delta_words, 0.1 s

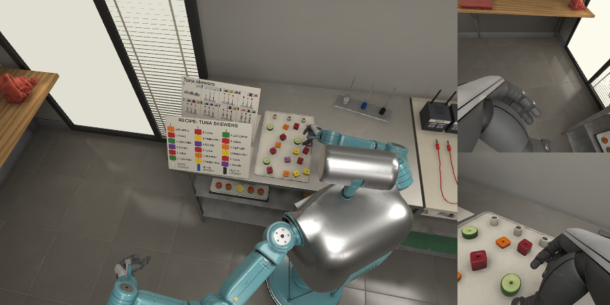R 309 1364 916, -45 89 8, 19 1 98, 32, tips 15 14 124, 15 79 126, 7 43 74. L -367 1093 257, 41 67 62, 90 -42 -14, 36, tips 15 -21 125, 21 -72 126, 4 -72 125. Base. Camera 1433, -5 85 52, 100 6 0

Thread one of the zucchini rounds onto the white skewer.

R left 17 down 12 away 11 close 1t500500500i500500500m500500499 L right 0t500500500i500500500m501500500 B500500500
